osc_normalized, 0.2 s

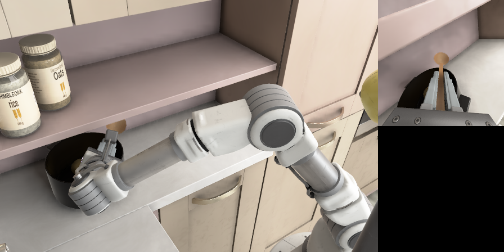R 471 367 1054, 85 -43 -32, -53 -72 -45, 12. Camera -182 554 1597, 67 -44 -60, -54 -84 1

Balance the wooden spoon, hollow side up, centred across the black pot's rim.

[0.010, 0.018, -0.008, -0.061, 0.007, 0.056, 1.00]
